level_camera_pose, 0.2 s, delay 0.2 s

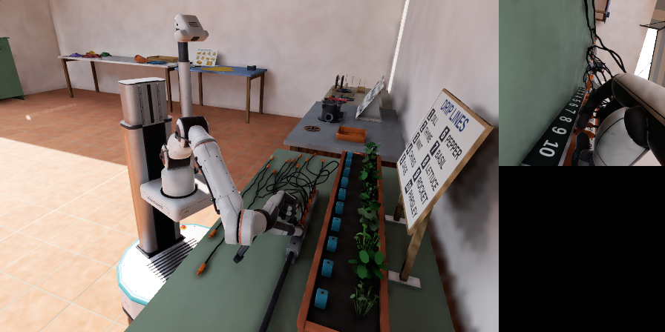R 188 571 772, 88 44 17, -16 -7 99, 0, tips 21 54 154, 30 79 157, 9 64 88, -14 61 79, -31 60 72. Base. Camera 1420, 1 43 90, 100 -3 0
R547643443588544517484493599000t500500500i500500500m500500500r500500500l500500500 B500500500

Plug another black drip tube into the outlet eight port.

R547642443588544516484495599000t500499500i500501500
